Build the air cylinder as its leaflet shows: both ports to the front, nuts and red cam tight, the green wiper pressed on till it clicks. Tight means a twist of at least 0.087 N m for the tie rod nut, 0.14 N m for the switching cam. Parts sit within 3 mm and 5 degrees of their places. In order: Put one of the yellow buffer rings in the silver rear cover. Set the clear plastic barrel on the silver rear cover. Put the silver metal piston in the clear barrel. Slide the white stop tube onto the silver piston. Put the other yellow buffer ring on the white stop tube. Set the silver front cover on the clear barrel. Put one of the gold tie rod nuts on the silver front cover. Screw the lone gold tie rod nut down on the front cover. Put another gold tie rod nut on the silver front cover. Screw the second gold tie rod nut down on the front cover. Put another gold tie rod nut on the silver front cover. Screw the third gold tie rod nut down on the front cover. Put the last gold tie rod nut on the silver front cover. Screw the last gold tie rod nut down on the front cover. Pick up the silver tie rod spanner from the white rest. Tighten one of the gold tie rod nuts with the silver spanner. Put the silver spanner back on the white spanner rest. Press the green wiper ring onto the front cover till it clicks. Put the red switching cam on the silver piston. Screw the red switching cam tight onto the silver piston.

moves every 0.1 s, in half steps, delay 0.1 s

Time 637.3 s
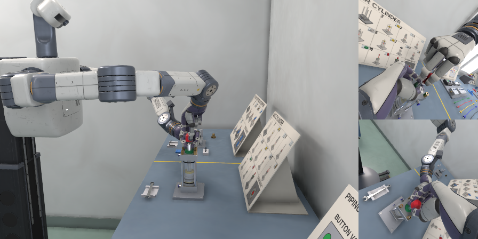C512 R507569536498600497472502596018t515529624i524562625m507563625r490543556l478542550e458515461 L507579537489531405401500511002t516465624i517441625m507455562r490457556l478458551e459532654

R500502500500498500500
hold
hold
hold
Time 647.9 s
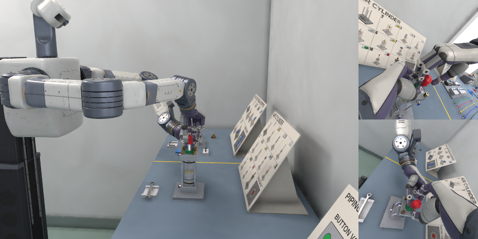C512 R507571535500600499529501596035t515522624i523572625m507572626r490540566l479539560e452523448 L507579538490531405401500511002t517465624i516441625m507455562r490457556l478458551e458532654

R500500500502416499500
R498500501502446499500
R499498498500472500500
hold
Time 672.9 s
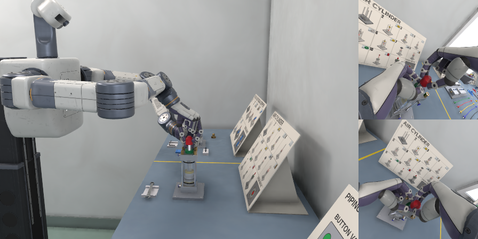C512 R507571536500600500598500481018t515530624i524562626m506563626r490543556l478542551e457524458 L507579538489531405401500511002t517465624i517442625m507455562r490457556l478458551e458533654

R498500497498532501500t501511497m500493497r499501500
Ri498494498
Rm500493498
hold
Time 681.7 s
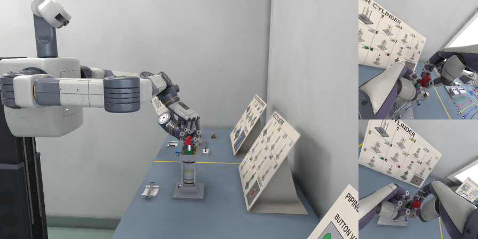C512 R507571536501600500592499461016t514531624i525561625m505564625r490543556l478542551e460522465 L507579538489531405401500511001t517465624i517442625m507455562r490457556l478458551e458532654

Rt500498500i500502500m500502500
Rt500496500i500504500m499504500
R498500497t499492500i500508500m500508500r500499502l500499501
Rt500492500i499509500m501506500r500499504l501497503
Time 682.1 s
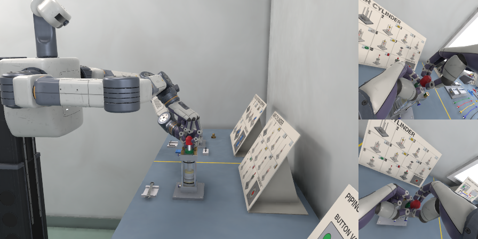C512 R507571536500600500592500461024t515527624i525565625m505568626r490543556l478541551e460521465 L507579538490531405401500511001t517465624i517441625m507455562r490457556l478458551e458533654

Rt500495500i499506500m501503500l501498505
Rt500499500i499502500m501500500r500499506
R499500498500492500500i499499500
R499500498500478500500r500499504l500500502
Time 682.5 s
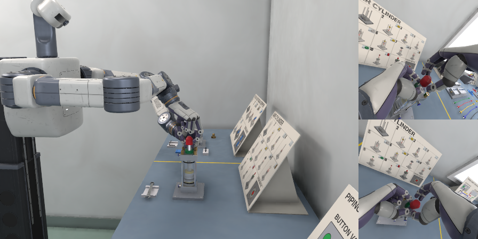C512 R507571536500600500592500461036t515521624i524572625m506572626r490541562l479539556e460521465 L507579538490531405401500511001t517465624i517441625m507455562r490457556l478458551e458533654

R499500498500450500500r500500502
R499500498501416502500r500500502l500500502e474498431
R499500498501392502500
R498500497501382502500l501500502
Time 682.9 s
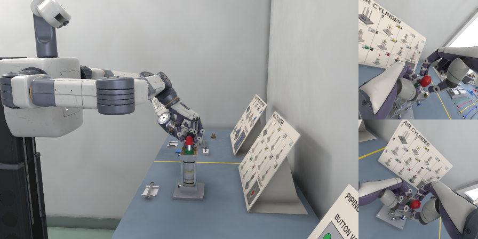C512 R507571536499600499600501508035t515522624i523571625m506572626r490541566l478539558e456521454 L507579538490531405401500511001t517465624i517441625m507455562r490457556l478458551e458533654

R499500498502384499500e466498438
R502498499503394501500
R502496499504402499500
R500498500503404501500
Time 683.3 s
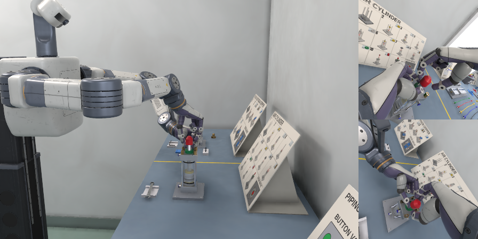C512 R507571536499600498571502571035t515522624i523571625m506572626r490541566l479539560e451522446 L507579538490531405401500511001t517465624i517441625m507455562r490457556l478458551e458532654

R501500497503406501500 Lt504474490
R500500500503404501500e515550531
R502500499503394501500e526558554
R500500500503392501500
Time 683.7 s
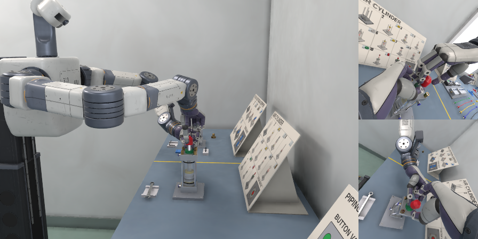C512 R507571535500600499523501597035t515522624i523571625m506572626r490541566l479539560e452527448 L507579538490531405401500511002t517465624i517442625m507455562r490457556l478458551e458532654

R500500500502412499500
R498500501500444500500
R499500498500472500500
hold
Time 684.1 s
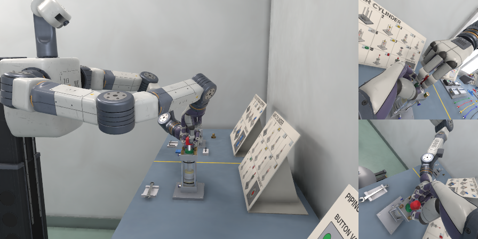C512 R507571536500600500472500596035t515522624i523571625m506572626r490541566l479539560e457533459 L507579538490531405401500511002t517465624i517442625m507455562r490457556l478458551e458532654

hold
Rt500505500i500496500m500494500
hold
Ri500495500m500494499
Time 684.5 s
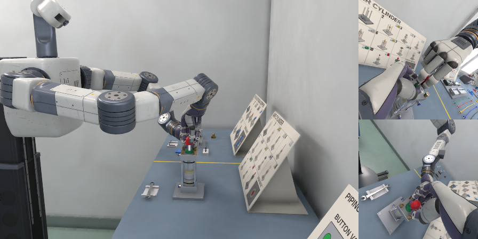C512 R507571535500600500470500596027t515525624i523568625m506567626r490541566l479539560e457533460 L507579538490531405401500511002t517465624i517442625m507455562r490457556l478458551e458533654

Rt500504500i500495500m500494499
Ri500495500m500495500
Rt500504500i500495500m500501500
Rt500499500i500495500m500501500
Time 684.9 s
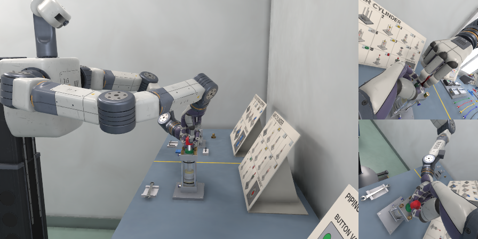C512 R507571536500600500470500596021t515528624i524563626m506564626r490541566l479539560e457533460 L507579538490531405401500511002t517465624i517442625m507455562r490457556l478458551e458533654

Rt501508498i500496499m500494498r500500499l500500499
R499500498500504500500t502520494i499491497m499488496r500500497l500500498
R499500498500514500500l501500497
R499500498500530500500t502523492i498490496m500489495r500500497
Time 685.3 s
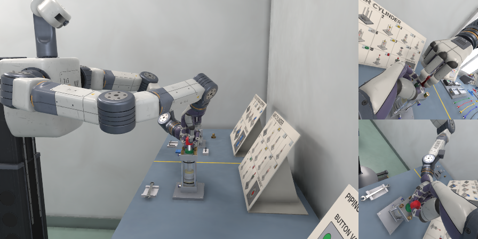C512 R507571536500600500472500596018t515529624i524561625m506563625r490541564l479539558e457533460 L507579538490531405401500511002t517465624i517442625m507455562r490457556l478458551e458533654

R499500498497558499500r500500497l501501497
R499500498499580498500r500500497
R499500498500592500500t503523492i498490496m499488495r500500497l500500498e469482439
R499498498502594499500t504526490i498488495m499486494r500501497l500500498
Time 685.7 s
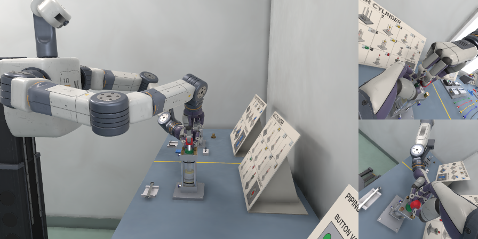C512 R507571536500600499518501598017t515530624i524561625m507563625r490540560l479540554e453532450 L507579538489531405401500511002t517465624i517441625m507455562r490457556l478458551e458533654

R499500498500596500500t504529488i497486495m499485493l500500498
R499498498499588498500t504531487i497485495m499484493r500501497l500501498
R499498498502566499500
R501498497502544499500i498485494r500501498l500501499 L499500496
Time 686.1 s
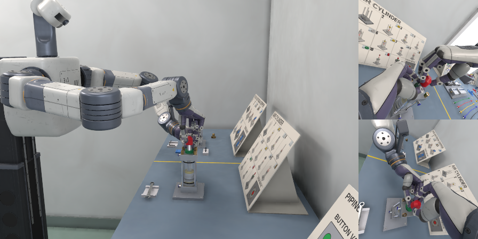C512 R507571536499600499564501577017t514531624i523561625m506564625r490541557l479540552e451528446 L507579538490531405401500511001t517465624i517441625m507455562r490457556l478458551e458533654

Rt505526490i498488495m499485493l500501499
Rt505524491i498490496m499486494r499501499
Rt505527489i498488495m499484493
Rt506530487i498486495m499483492
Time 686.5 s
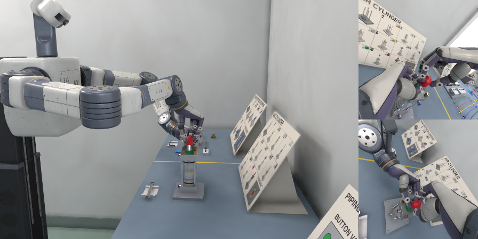C512 R507571536500600500574500567017t514530624i524561625m506564625r490542556l478541551e450527445 L507579538489531405401500511001t517464624i517442625m507455562r490457556l478458551e458533654

R499498496499502498500m499482492
R499498496497516499500r500501500e503490505
R501498497498536501500
R501498497500552500500
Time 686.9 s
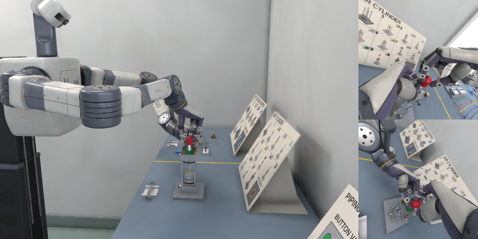C512 R507571536500600499578500563016t515531624i525561625m505564625r490543556l478541551e451526445 L507579538489531405401500511001t517464624i517442625m507455562r490457556l478458551e458533654

R499500496500558500500e513494520
R499498496500544500500
R499498496500524500500
R499498496 Lt504477490i504524488
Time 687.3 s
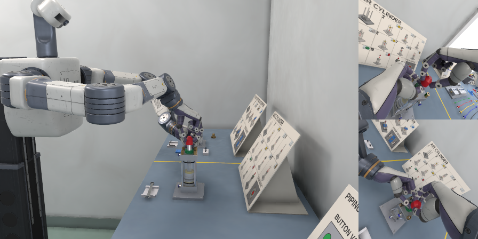C512 R507571536500600500594500535016t514531624i525561625m505564625r490543556l478541551e453525449 L507579539489530405401499511000t517463624i517443625m507455562r490457556l478458551e458533654

Lt503483493i503518492m500500501
Lt503488496i502512495m500500502r500500501l501501501
R499500496498506501500i496485494 Lt502494498i500507497m500501503r500501502l501501502
R499500496498526501500 Lt500496499i498506498m500501504r500501503l501502503
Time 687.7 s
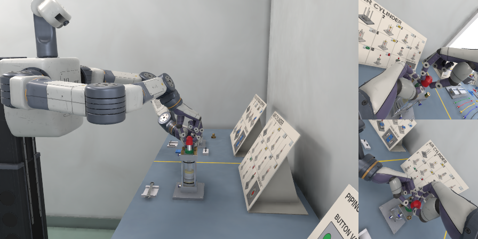C512 R507571536500600500594500534016t515531624i525561625m505564625r490543556l478541551e453525449 L507579539489531405401499511000t517464624i518442625m507455564r490457557l478458551e458533655

R499500496500546500500 Lm500501504r500501503l500501503
R499500496500556500500e519494536 Lm500500504r500501503l500501503
R498498494500552500500 Li501507498
R498498494498534501500
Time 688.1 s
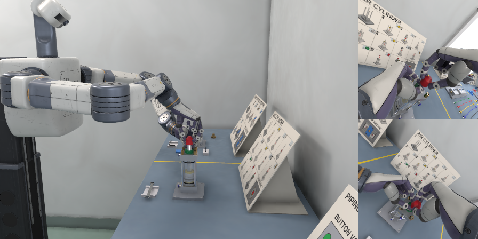C512 R507571536500600500600500503016t515531624i523561625m505564625r490543556l478541551e456525455 L507579539489530405401500511000t516464624i516442625m507456569r490459561l478460556e458533654

hold
hold
Rt504527490i498486495m500484493
Rt502512496i499494498m501492497
Rt500499500i500501500m500501500
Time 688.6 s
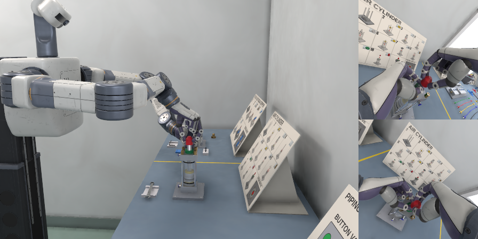C512 R507571536500600500600500497016t515531624i524561625m505564625r490543556l478541551e457524456 L507579539490530405401499511000t516464624i516442625m507456569r490459561l478460556e458533654

Rt500498500i499503500m500502500
Rt500496500i499504500m499504500
Rt500489500i500510500m500510499r500499502l500499502
Rt500490500i500511499m501509499r500498506l501498505
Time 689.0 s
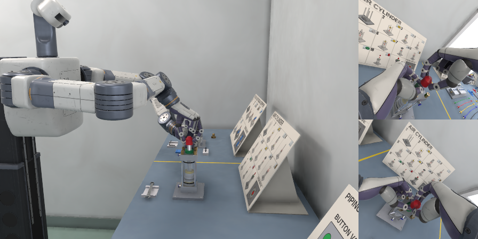C512 R507571536500600499600500497025t515527624i523566625m505568626r490543556l478541551e457524456 L507579539490531405401500511000t516464624i516442625m507456569r490459561l478460556e458533654

Rt500494501i500507500m501504500r500499504l500499504
Ri500502500m501500500r500497504
Rr500498504l500500502
Ri500499500r500499504
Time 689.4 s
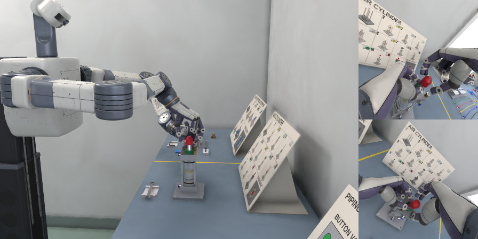C512 R507571536500600499600500497041t515519625i524575625m506575625r490541561l478540555e457524456 L507579539490531405401500511000t516464624i516442625m507456569r490459561l478460556e458533655

Rr500501503
Rl501500502
hold
hold
Rl500500501
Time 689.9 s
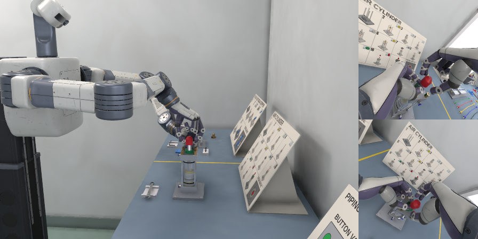C512 R507571536500600499600500497040t515519625i524574625m506574625r490540566l478539559e457524456 L507579539490531405401500511000t516464624i516442625m507456569r490459561l478460556e458533655

Rl500499501
R499502496
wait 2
R501500497
hold
Lt502497499i501504499r500500501
Lt500499500i500501500r500500501
Lt500502500i500498500r500500499
Lt500504500i499497500r500500499
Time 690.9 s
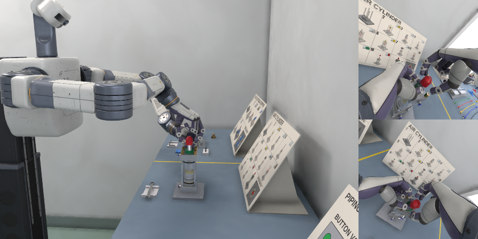C512 R507571536500600499600500497040t515519625i524574625m506574625r490540566l478539560e457524456 L507579538490531405401500511001t515465624i516441625m507456569r490459562l478460556e458533654

Lt500507500i499493500r500501500
Lt500509500i499492500m500500502r500500502l500500502
Lt500507500i500493500m500501503r500500502l501501502
Lt500503500i500497500m499501503r500500502l501501502
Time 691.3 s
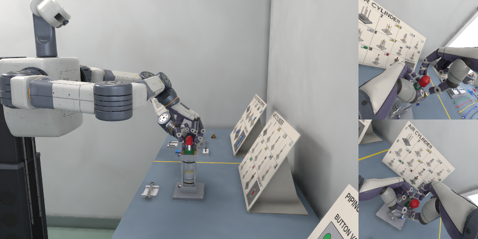C512 R507571535500600499600500497040t515519625i524574625m506574625r490540566l478539560e457524456 L507579537489531405401500511015t515474624i515432625m507456571r490459563l478461557e458533654

Lm499500502r500500502l500500502
Lm500499502r500500502
Lr500500502l500500501
Lm500500501
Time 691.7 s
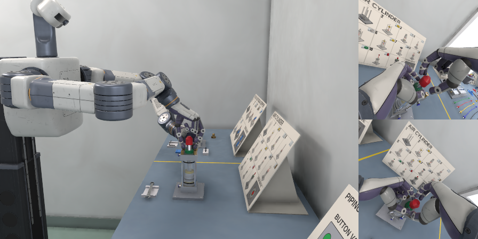C512 R507571535500600499600500497040t515519625i524574625m506574625r490540566l478539560e457524456 L507579537489531405401500511016t515475624i515432625m506456574r490460566l478461559e458532654

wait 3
R500494500 L501498504
R499486498 L501496512
R497470495500504500500 L503492522
R494456487500512500500 L503490534
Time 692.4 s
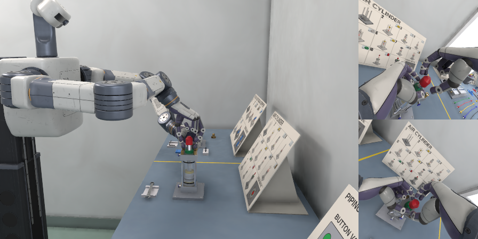C512 R507570535500600499600500497040t515519625i524574625m506574625r490540566l478539560e457523456 L507579539489531405401500511016t515475624i515432625m506457574r490460566l478461560e457533656

R487440473500524500500e496466491 L506484549
R480434463500532500500e494460487 L505480559499502498500
R480438463500530500500e494464492 L504480557
R483452471500526500500e496474493 L503484548
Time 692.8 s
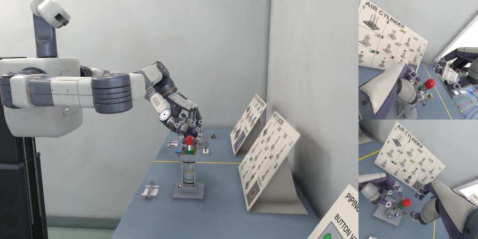C512 R504559530500600500598500481040t515519625i524574625m506574625r490540566l478539560e456517454 L508576548489530405401500512016t515475624i515432625m506457574r490460566l478461560e448537664

R488462474498522501500e496476493 L505486540
R491466475498520501500 L505488537e449560522
R491470479498518501500 L503490534e455552515
R492476484500514500500 L502492528e468536509
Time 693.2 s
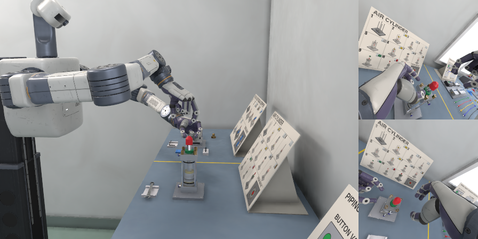C512 R502551525500600500594500467040t515519625i524574625m506574625r490540566l478539560e455513453 L509573556489531405401500512016t515475624i515432625m506457574r490460566l478461560e439547668

R494486492 Le484516506
hold
L502500499
hold
